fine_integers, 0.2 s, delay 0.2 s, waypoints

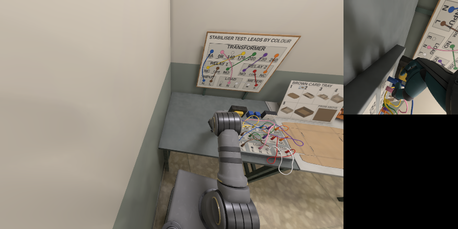R 614 -116 71, 11 -86 -49, 99 11 3, 12, tips 13 22 90, 14 56 91, 6 37 56. Base. Camera 14 179 763, 62 17 -77, 26 -97 0
61361,-11577,7129,14803,16297,-8317,1177,1253,2191,9029,1449,5594,9106,556,3661,5554,0,0,0

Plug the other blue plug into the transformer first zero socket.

60328,-2863,14595,14807,16387,-8377,1332,1373,2168,8986,1420,5792,9109,556,3658,6172,-10,7,-2
